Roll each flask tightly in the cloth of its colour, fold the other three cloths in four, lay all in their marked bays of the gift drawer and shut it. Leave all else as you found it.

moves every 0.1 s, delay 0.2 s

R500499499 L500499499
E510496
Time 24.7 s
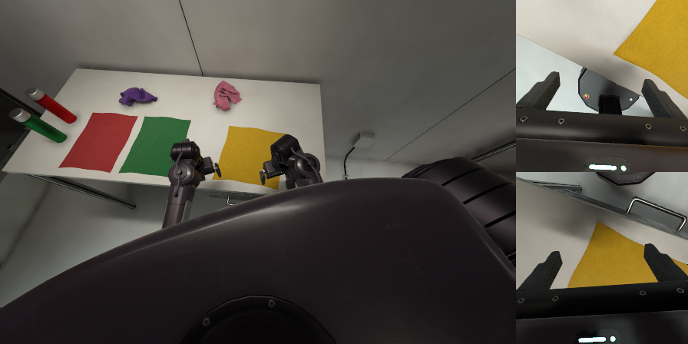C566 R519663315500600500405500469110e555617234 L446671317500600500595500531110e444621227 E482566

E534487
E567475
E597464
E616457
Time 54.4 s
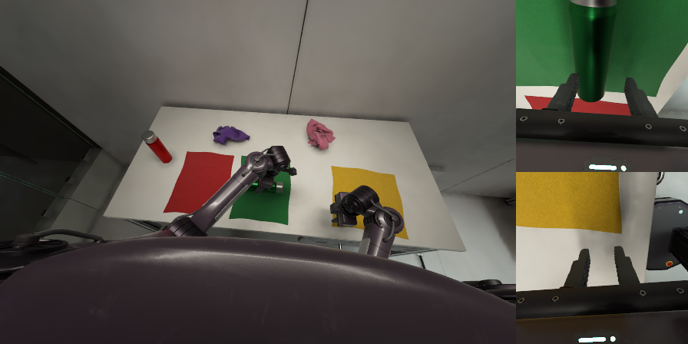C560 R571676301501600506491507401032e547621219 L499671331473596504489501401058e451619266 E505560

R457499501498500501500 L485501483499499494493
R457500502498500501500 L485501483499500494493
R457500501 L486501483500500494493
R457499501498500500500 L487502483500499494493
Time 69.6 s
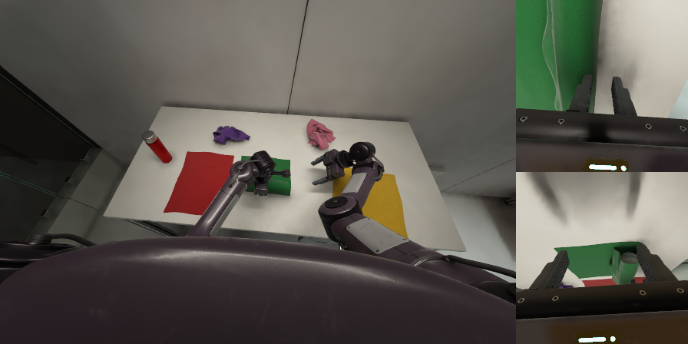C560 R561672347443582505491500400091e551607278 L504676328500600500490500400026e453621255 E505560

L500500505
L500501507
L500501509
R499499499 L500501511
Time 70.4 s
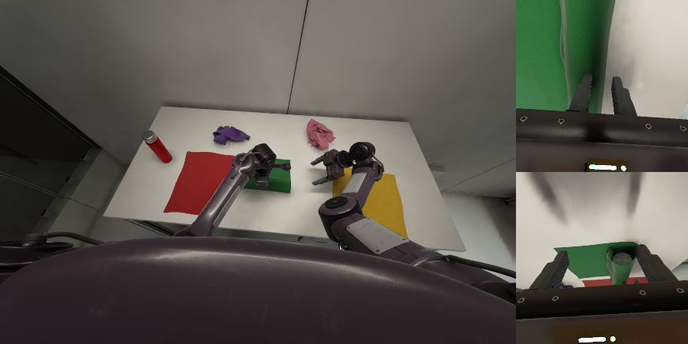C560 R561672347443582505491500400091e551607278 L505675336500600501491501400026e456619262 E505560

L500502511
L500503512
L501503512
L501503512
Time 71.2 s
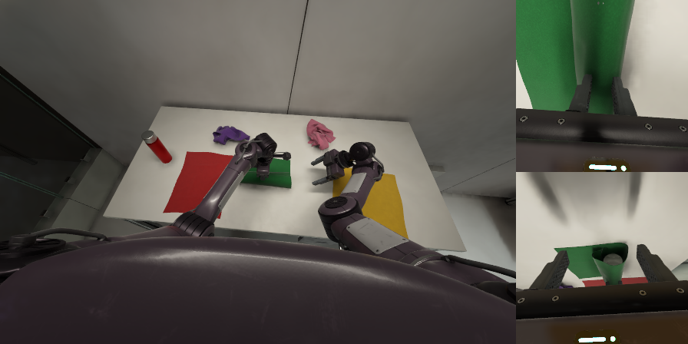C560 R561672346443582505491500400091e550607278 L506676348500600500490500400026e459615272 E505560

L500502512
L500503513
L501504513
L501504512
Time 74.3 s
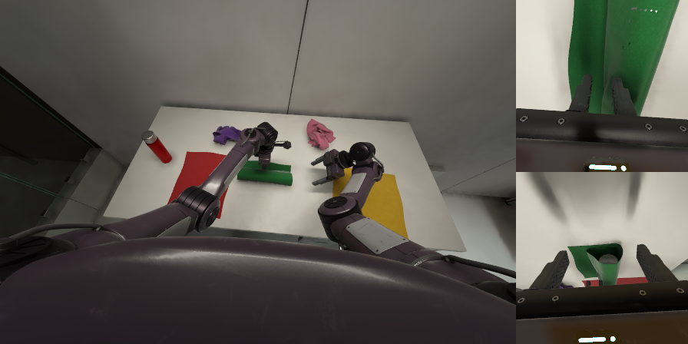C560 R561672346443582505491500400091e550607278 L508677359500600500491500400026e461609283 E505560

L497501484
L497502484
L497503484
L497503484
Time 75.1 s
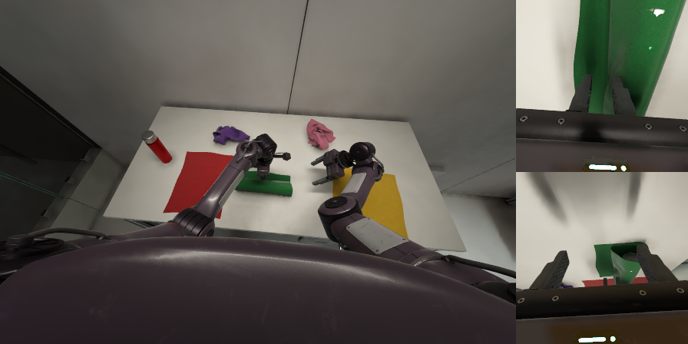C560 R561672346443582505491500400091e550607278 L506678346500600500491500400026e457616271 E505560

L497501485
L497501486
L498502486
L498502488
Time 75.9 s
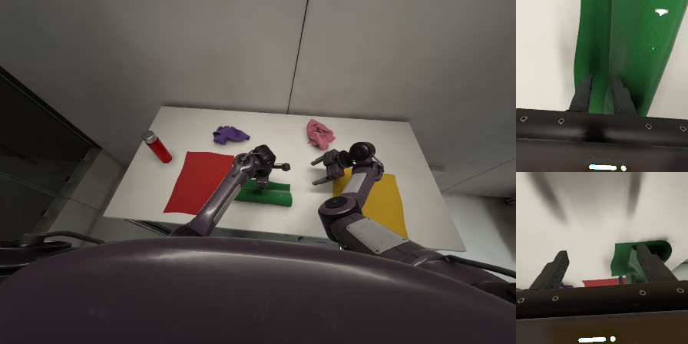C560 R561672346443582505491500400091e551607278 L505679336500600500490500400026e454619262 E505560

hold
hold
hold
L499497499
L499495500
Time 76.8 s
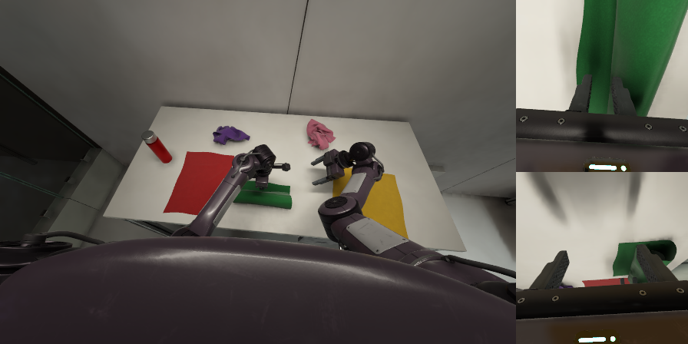C560 R561672346443582505491500400091e551607278 L505676336500600500491500400026e455619261 E505560

L499494490
L499499488500500500500
L498503491
L498504496
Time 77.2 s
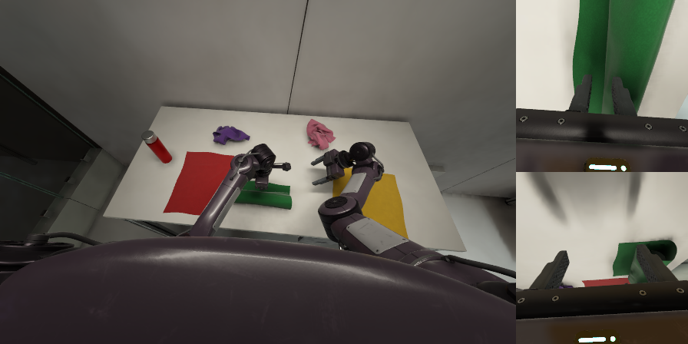C560 R561672346443582505491500400091e550607278 L505674332501600500491500400026e455620257 E505560

hold
hold
hold
hold
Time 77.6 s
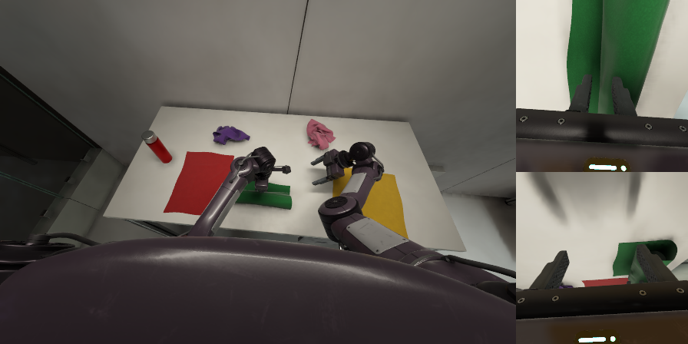C560 R561672346443582505491500400091e551607278 L504675331500600500491500400026e455621257 E505560

L499501499
L499502499
L499503499
hold
L499501498
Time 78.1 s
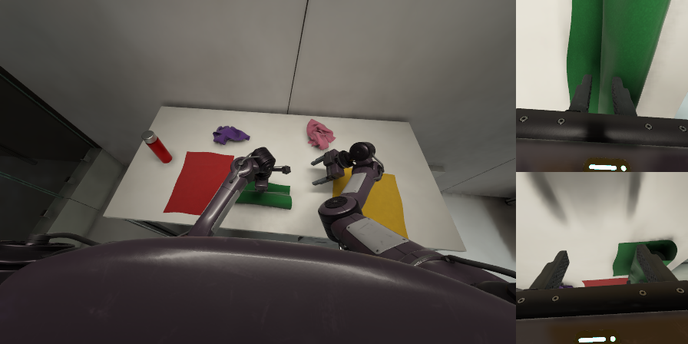C560 R561672347443582505491500400091e551607278 L504676331500600500491500400026e454621257 E505560

L499501497
L499501495
L498501493
L498501491
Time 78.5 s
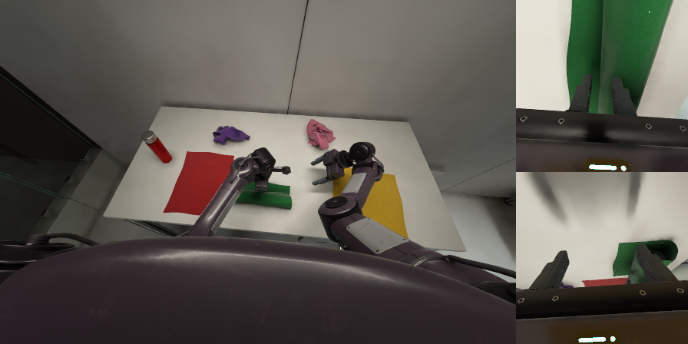C560 R561672347443582505491500400091e551607278 L504676331500600500491500400026e454621257 E505560

L498502489
L497502487
L497503485
L497504484
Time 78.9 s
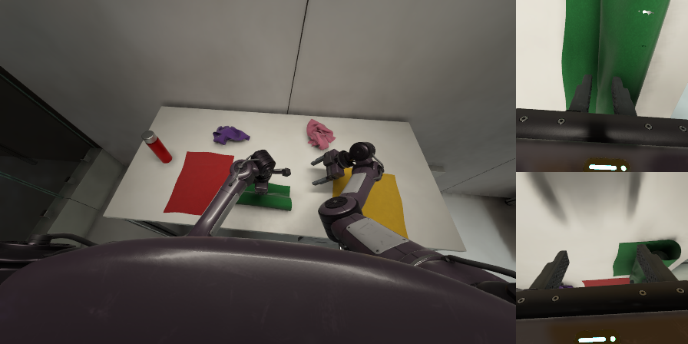C560 R561672347443582505491500400091e551607278 L504675328500600500491500400026e453621254 E505560

L497504484
L497504484
L497504485
L497504485
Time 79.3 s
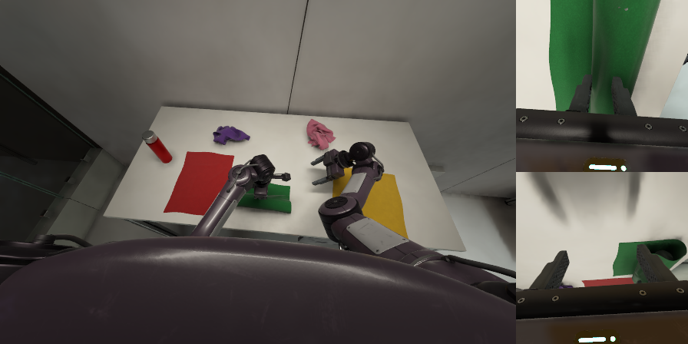C560 R561672347443582505491500400091e551607278 L503675322500600500491500400026e452622249 E505560

L497504485
L497504485
L497502486
L497501486
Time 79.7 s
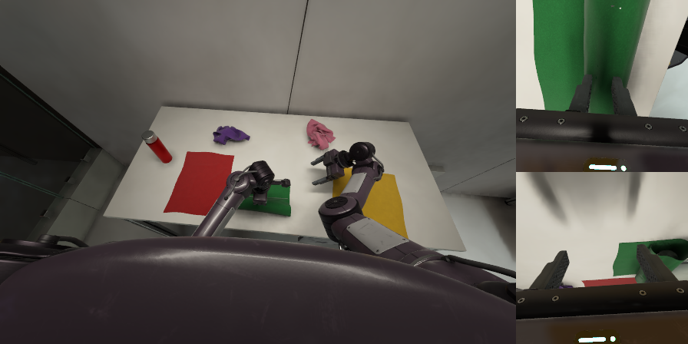C560 R561672347443582505491500400091e551607278 L503675316500600500491500400026e449623244 E505560

L498500486
L498500486
L497500486
L497502485
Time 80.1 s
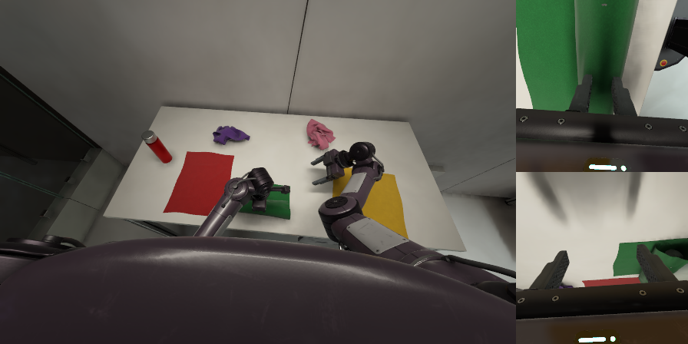C560 R561672347443582505491500400091e551607278 L502675310500600500491500400026e447623240 E505560

L498503486
L498503486
L497504485
L497504486
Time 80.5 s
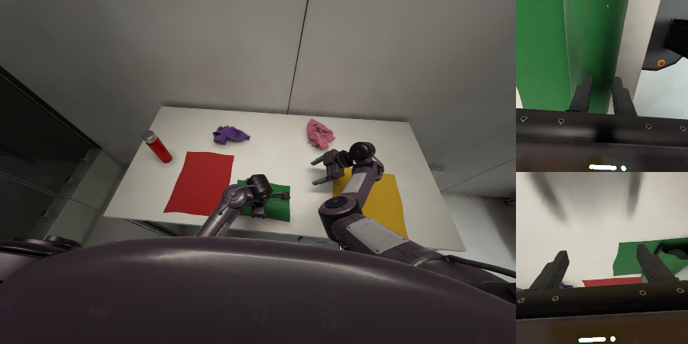C560 R561672347443582505491500400091e551607278 L501675305501600501491501400026e444623237 E505560

L497504487
L497504488
L498503490
L498503492
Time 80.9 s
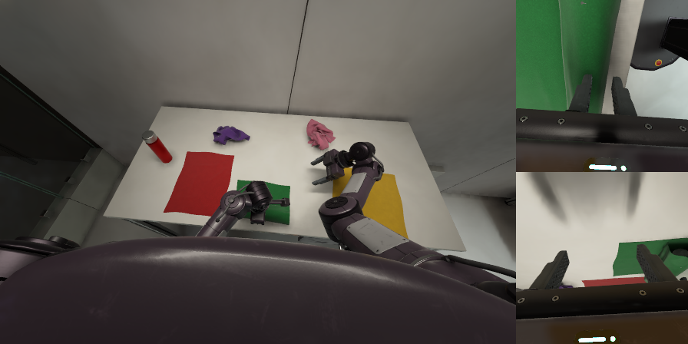C560 R561672347443582505491500400091e551607278 L501675300501600501491501400026e440622233 E505560

L498503495
L498503497
hold
hold
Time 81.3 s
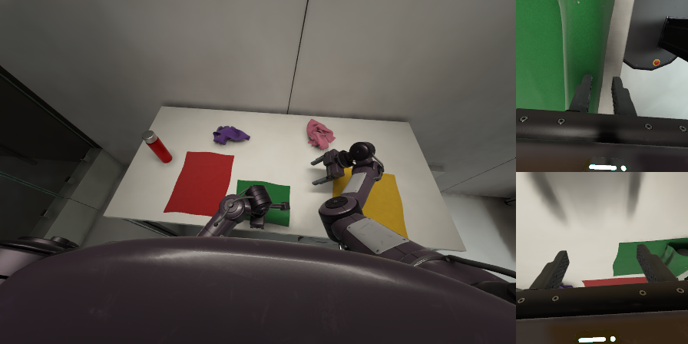C560 R561672347443582505491500400091e551607278 L501675297501600501491501400026e439622232 E505560

hold
hold
hold
hold
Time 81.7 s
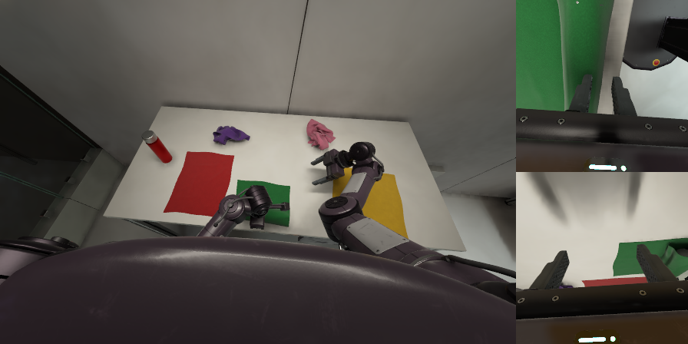C560 R561672347443582505491500400091e551607278 L500675297501600501491501400026e439622232 E505560

hold
hold
hold
hold
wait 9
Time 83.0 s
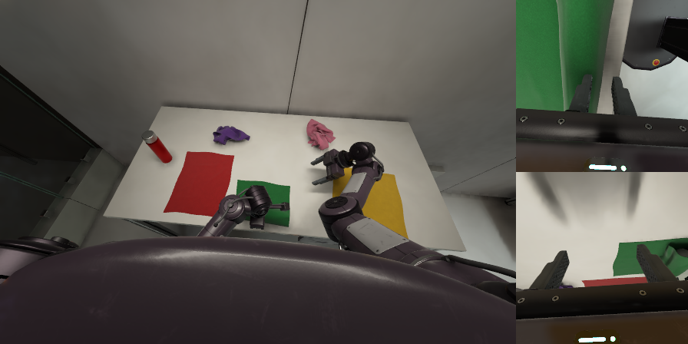C560 R561672347443582505491500400091e551607278 L500675297501600501491501400026e439622232 E505560

hold
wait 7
L499499499
L499497499
L499494499499500500500
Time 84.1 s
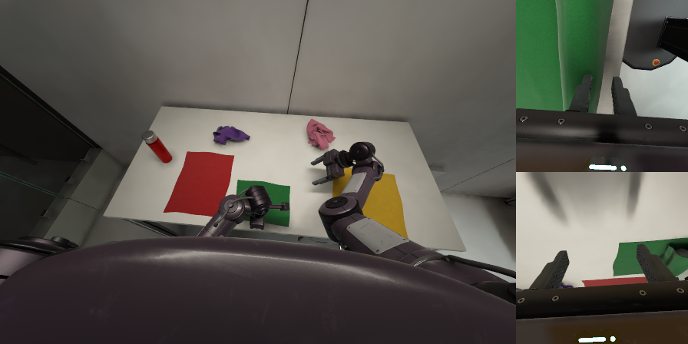C560 R561672347443582505491500400091e551607278 L500675297500600500491500400026e440622232 E505560

L499492499499500501500
L500493499
L499495499
L499497499
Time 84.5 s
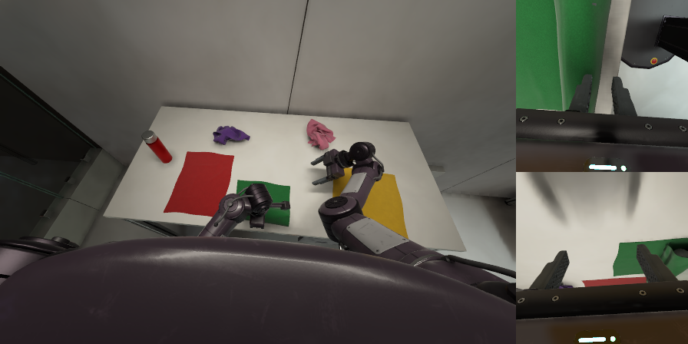C560 R561672347443582505491500400091e551607278 L500673297500600499491499400026e442622231 E505560

hold
hold
hold
R499498498
Re508498503
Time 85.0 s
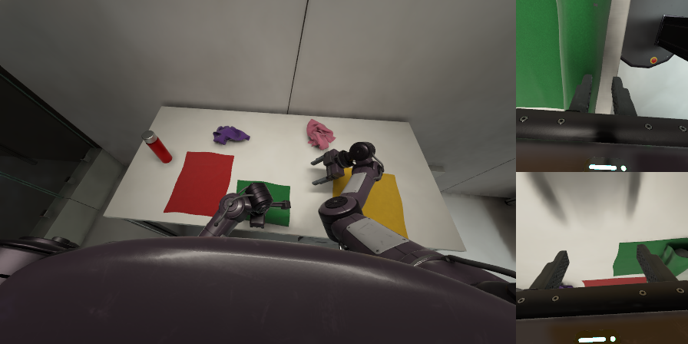C560 R561672347443582505491500400091e551607278 L500672297500600499491499400026e442622231 E505560

R499498499 L499500499500500500540
R498499499500500499500 L499500499500500500540
R494499499500500497500 L498499500500500500540
R489499499499500494500 L496499501500500500540
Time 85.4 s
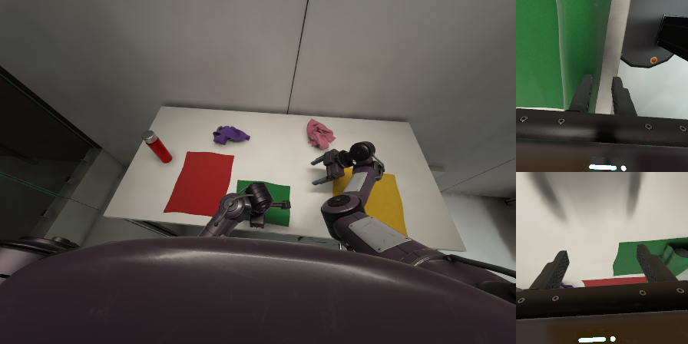C560 R560671347444582505491500400091e552606279 L500672297499600499491499400026e442622231 E505560

R484499499499500491500 L495499502500500499540
R479498499499500487500 L494499503500500499540
R475498498499500484500 L494498504500500500535
R474499497499500483500 L493498505
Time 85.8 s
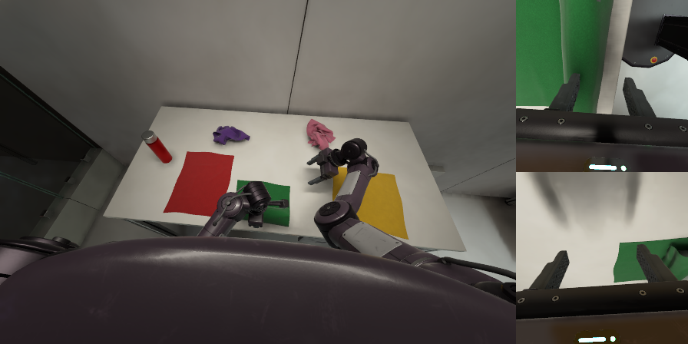C560 R554671347456590504491500400091e547610273 L498672298500600499491499400066e443622230 E505560

R475499496499500483500 L493499505
R476499495499500483500 L493499505
R477499494499500484500 L493499505501500500500
R478500492499500485500 L493499505
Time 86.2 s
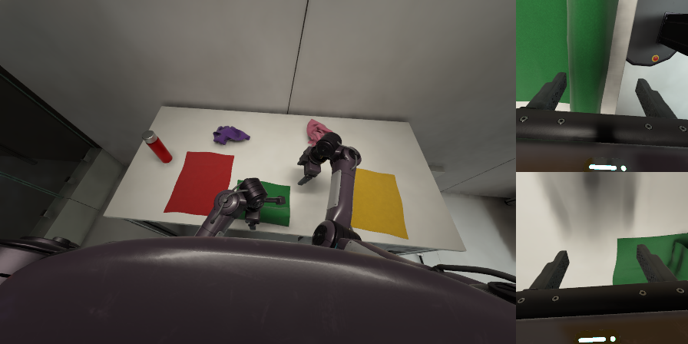C560 R543671346481598502490500400091e548616264 L496671301500600499491499400092e444622230 E505560

R479500489499500487500 L492500505
R480499482499500493500 L493500504500501500500
R481499475 L495499503
R482499471500500500500 L495499503
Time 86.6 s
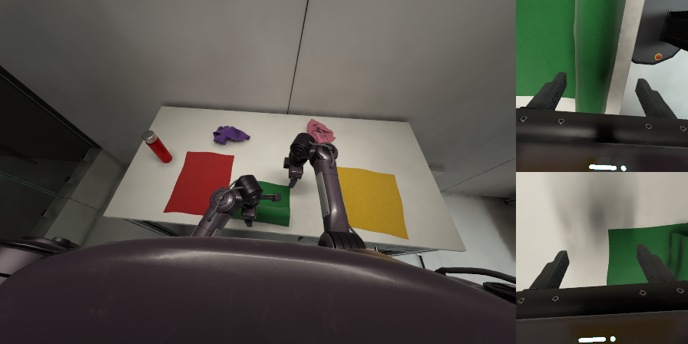C560 R534671341500600500490500401091e549618259 L493671303500600499490499400092e444622230 E505560

R485499470 L496499503
R487499469e495506471 L496500503
R487500469e498506469 L496500503500501500500
R487500469e499504472 L496500503
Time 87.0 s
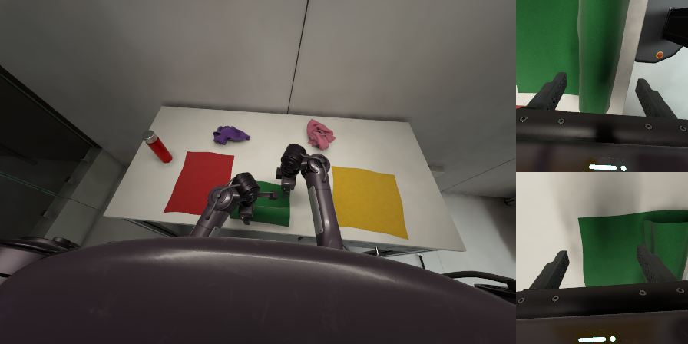C560 R527671328500600500490500401091e545621247 L491671305500600499490499400092e445622230 E505560

R488499469500501500500 L496500502
R489500469 L496500502
R489501469 L497500502
R490502471 L497502502500501500500
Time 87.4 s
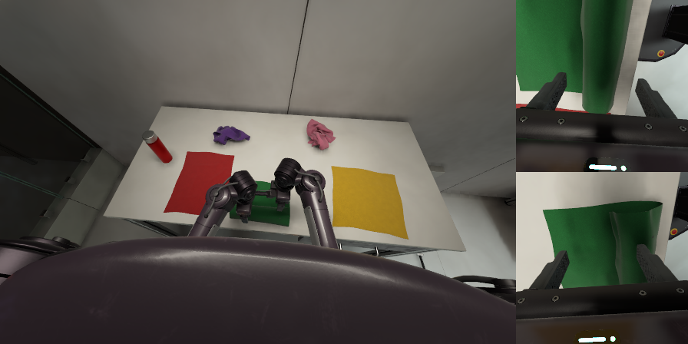C560 R521671315500600501489501401091e545622234 L489672307500600499489499401092e446622231 E505560

R491506474 L497507501
R495516484 L498516501
R498525495 L500523500
R500525500 L501524500
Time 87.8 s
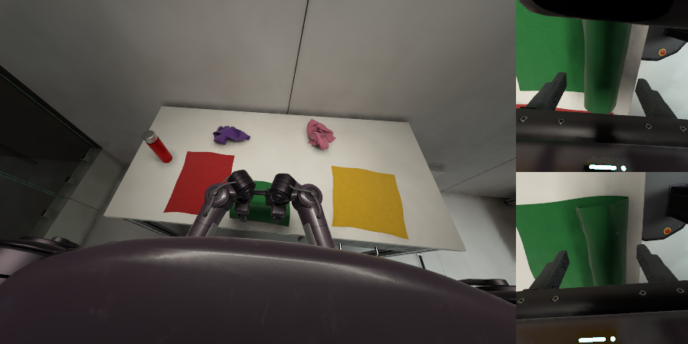C560 R518675305500600501489501401091e551622227 L488675308500600499488499401092e444622233 E505560

R501520500 L500521500
R500513499 L500514498
R500507498 L500508497
hold
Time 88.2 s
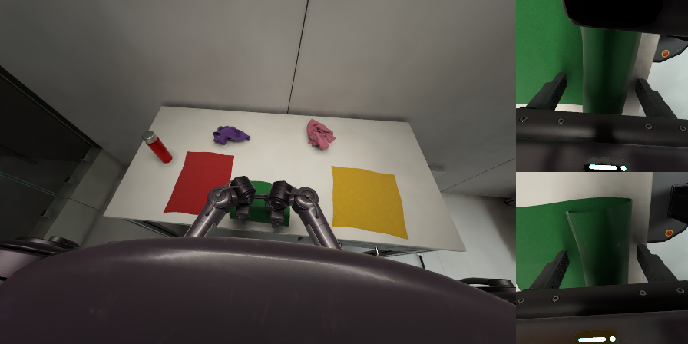C560 R518684304500600500489500401091e559623230 L488685308500600499488499401092e440622235 E505560

R500500499500501500500
L500500500
hold
hold
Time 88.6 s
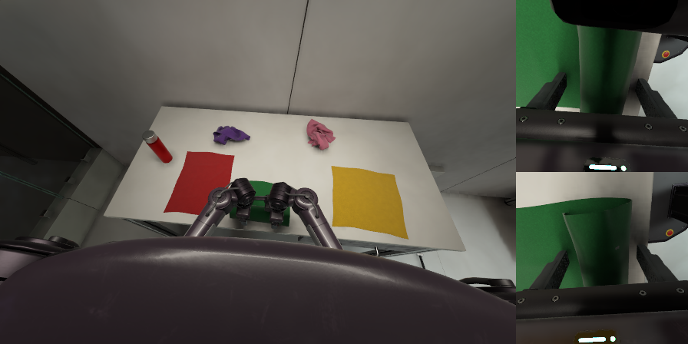C560 R518685304500600500488500401091e559623231 L488686308500600499488499401092e439622235 E505560

L500499499
hold
L501499498
L501499499
hold
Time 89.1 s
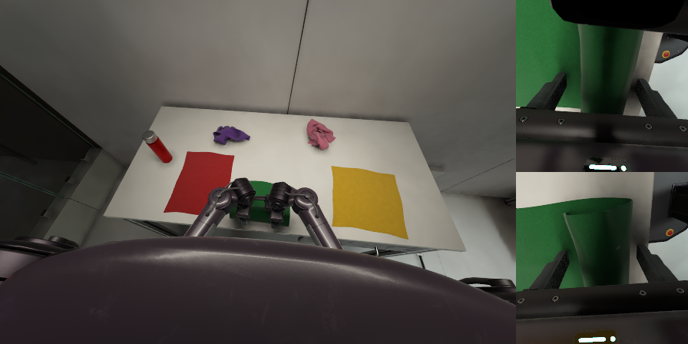C560 R518685304500600500488500401091e559623231 L488685308500600499488499401092e439622235 E505560

hold
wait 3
Le497500496
hold
hold
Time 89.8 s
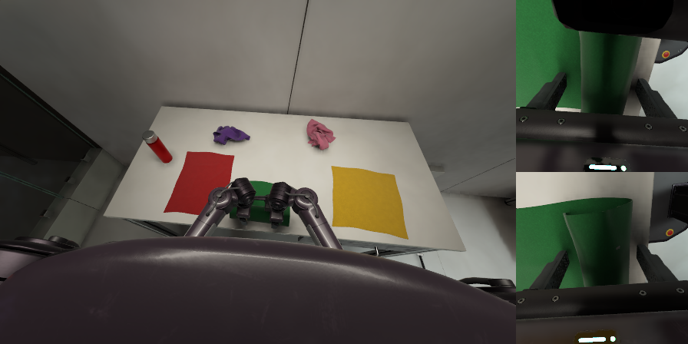C560 R518685304500600500488500401091e559623231 L488685308500600499488499401092e439622235 E505560

hold
hold
hold
Re500500496
Re501500492
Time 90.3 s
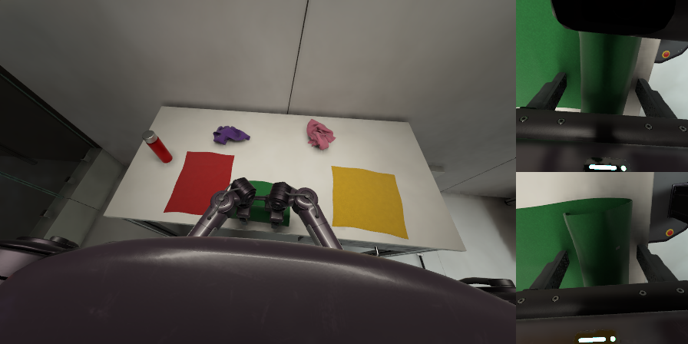C560 R518685304500600500488500401091e559623231 L488685308500600499488499401092e439622234 E505560

Re502499491
hold
Re502499494
hold
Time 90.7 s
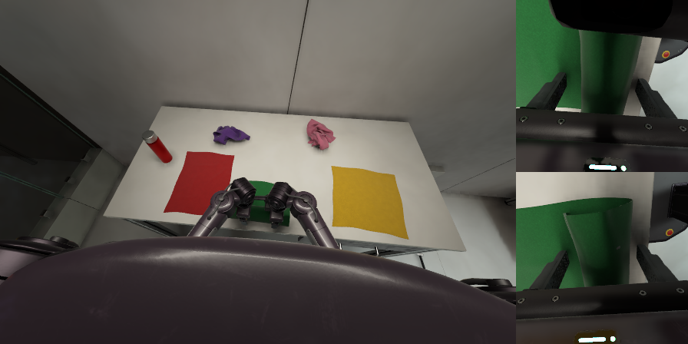C560 R518685304500600500488500401091e560623227 L488685308500600499488499401092e439622234 E505560

hold
Re502500497
hold
hold
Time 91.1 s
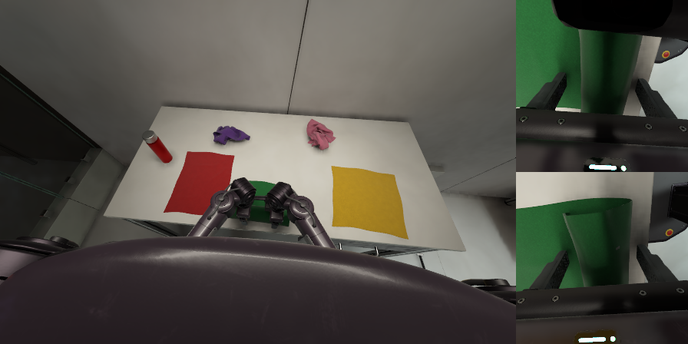C560 R518685305500600500488500401091e560623225 L488685308500600499488499401092e439622234 E505560

hold
hold
R500500499499500500500
R501500499498500500500 L500499499498500500500
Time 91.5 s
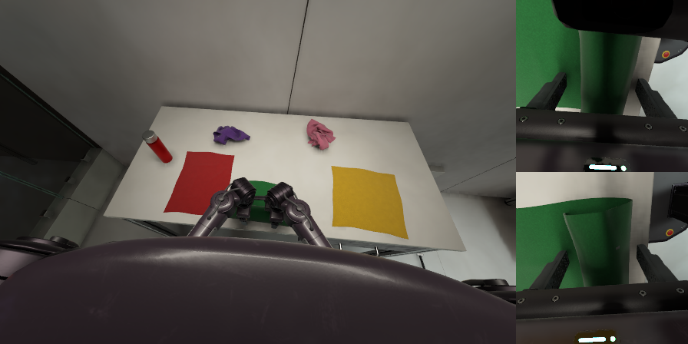C560 R518685304500600500488500401091e560622225 L488685308500600499488499401092e439622234 E505560

R500499500496500501500 L500499499495500501500e509501501
R500499500493500501500e486501510 L500499499493500501500
R501500499490500501500 L500499497491500501500
R501500498487499501500 L499499498490500502500
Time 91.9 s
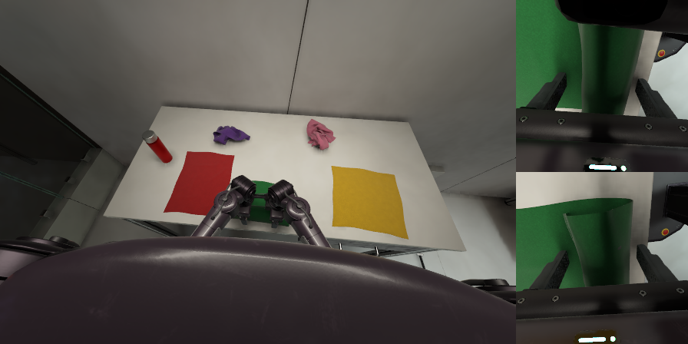C560 R518685305499600494488494401091e556623226 L488685308499600492489492401092e443622235 E505560

R499499499487499501500 L499498499488501502500
R500498500488500501500 L500497499488500501500
R500496499488500501500 L501495499488500501500
R500495498487500501500 L500494499487500502500
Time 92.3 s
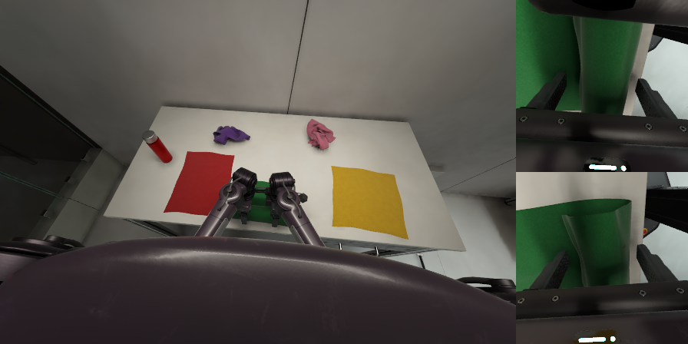C560 R518685305497597475489474404091e549623234 L488685308497597475489475404092e451623240 E505560

R500494498487500501500 L500494499487500502500
R500494498488500502500 L500495498488500501500
R500496496492500501500 L500496495492500501500
R499498492497500500500 L499498492497500501500
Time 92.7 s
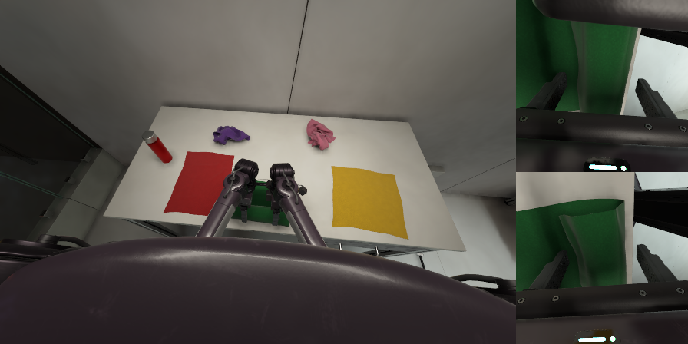C560 R518683304495590456490456411091e544621242 L488682307495590456489456411092e457622247 E505560

R499499489 L499499490
R499500490 L499499490500500500500
R500500492 L499499492
R500500495 L499500495
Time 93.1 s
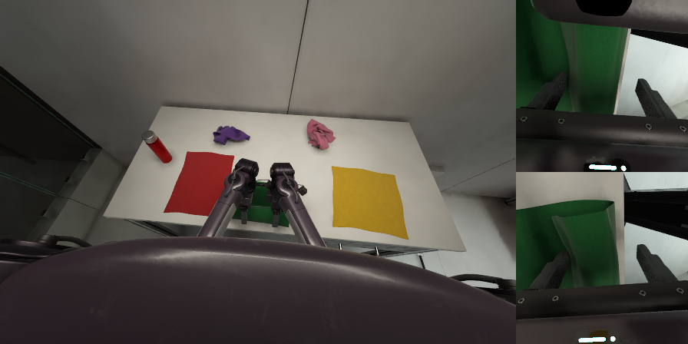C560 R517682301495588454490453412091e544622240 L488682304495589454490454412092e457622246 E505560

R500500497 L500500496e496501500
R500499497
hold
hold
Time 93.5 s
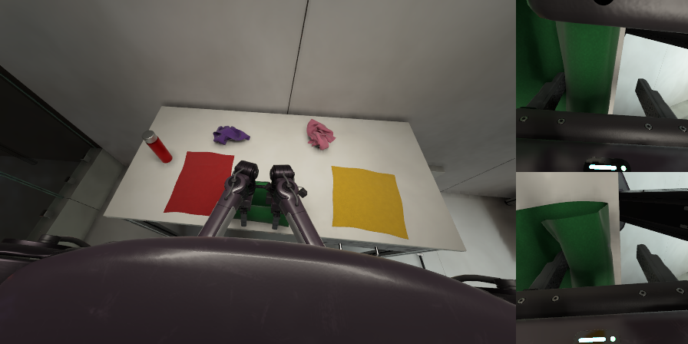C560 R517682299495588454490453412091e545622238 L488682302495588454490453412092e456622245 E505560

hold
hold
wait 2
R500500500
hold
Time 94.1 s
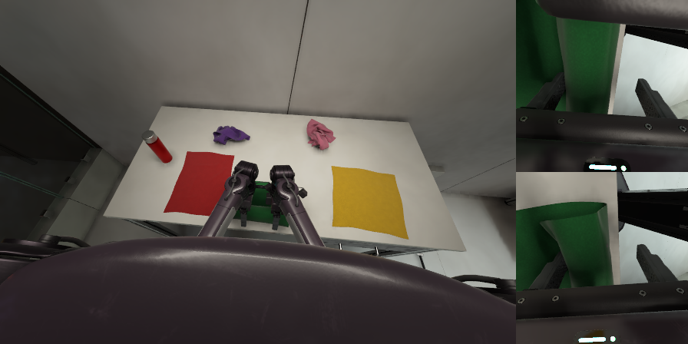C560 R517682299495588454490453412091e545622238 L487682302495588454490453412092e456622245 E505560

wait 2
R500500500 L500500500
R500499502 L500499502
R501499505 L501499505
R501499507 L501499507
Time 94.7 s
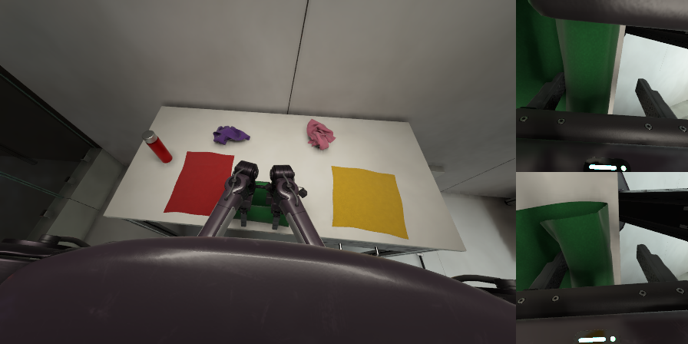C560 R517682300495588454490453412091e545622239 L487682303495589454490453412092e456622245 E505560

R501500507503500500500 L500500507504500500500
R501501505507500499500 L500502505508500499500
R500503501511500498500 L500503501511500499500
R500504498514501498500 L500504499514500499500
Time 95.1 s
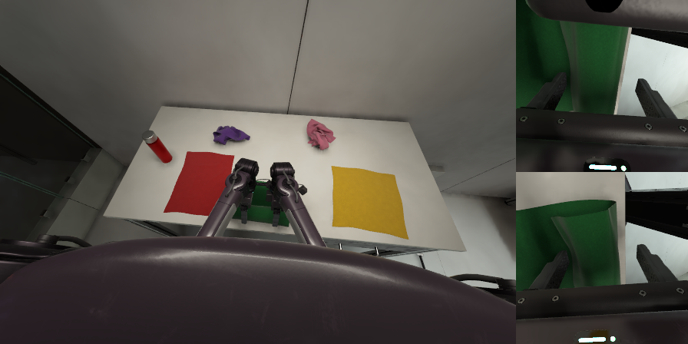C560 R518682303495590456490456411091e545622239 L488682306495590457489457410092e455622245 E505560

R500504498515500499500 L500504498515500498500
R500502500515499499500 L500503500514500498500
R500499503515499498500 L501500503514499498500
R501496505514499498500 L501496504514498498500
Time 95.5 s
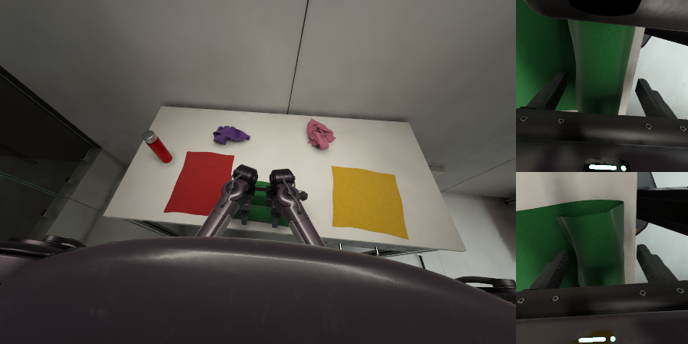C560 R518684304497597476489476404091e551623231 L488684307497597477489477403092e448623238 E505560

R501492504512499499500 L501492504513498499500
R501488502510499500500 L500488502510499499500
R501486500506499500500 L501486499506500499500
R502485500 L502485497502500500500
